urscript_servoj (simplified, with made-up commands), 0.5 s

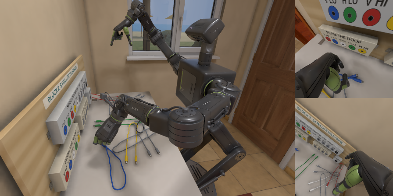R joints 144 53 -95 93 -79 98 -140, 432 -273 456, 0 0 -100, 100 0 0, 72, tips 15 -12 123, 15 105 124, 6 44 75, -10 40 66, -21 39 60. L joints 94 38 -102 103 59 -72 130, 556 125 83, 15 -45 -88, -66 -71 25, 9, tips 17 -30 107, 18 -64 108, 7 -43 74, -10 -40 66, -21 -39 59. Torso joints 374. Base. Camera 478 693 574, -20 -87 -45, -98 21 3
right: servoj([2.5112, 0.9228, -1.6639, 1.6235, -1.3855, 1.7029, -2.4354])
right: rq_move(64)
right: set_thumb([0.015, -0.012, 0.123])
right: set_index([0.015, 0.105, 0.124])
right: set_middle([0.006, 0.044, 0.075])
right: set_ring([-0.010, 0.040, 0.066])
right: set_little([-0.021, 0.039, 0.060])
left: servoj([1.6378, 0.6656, -1.7770, 1.7963, 1.0333, -1.2513, 2.2732])
left: rq_move(230)
left: set_thumb([0.017, -0.030, 0.107])
left: set_index([0.018, -0.064, 0.108])
left: set_middle([0.007, -0.043, 0.074])
left: set_ring([-0.010, -0.040, 0.066])
left: set_little([-0.021, -0.039, 0.059])
set_torso([0.374])
set_base([0.000, 0.000, 0.0000])

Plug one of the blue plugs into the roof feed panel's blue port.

right: set_index([0.015, 0.106, 0.124])
right: set_little([-0.020, 0.039, 0.060])
left: servoj([1.6307, 0.5387, -1.8758, 1.7814, 0.9076, -1.1323, 1.9337])
left: set_thumb([0.017, -0.030, 0.106])
left: set_index([0.017, -0.064, 0.108])
left: set_ring([-0.010, -0.041, 0.066])
